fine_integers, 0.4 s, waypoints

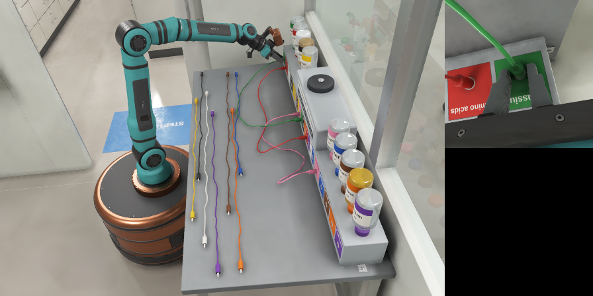R 714 395 60, 72 11 -68, -15 99 0, 22. Camera 733 -1285 1031, -16 72 -68, 99 12 -11
71439,39481,5982,-1699,23155,747,2218

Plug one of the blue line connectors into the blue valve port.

58681,36552,14045,-5408,22680,2310,2218
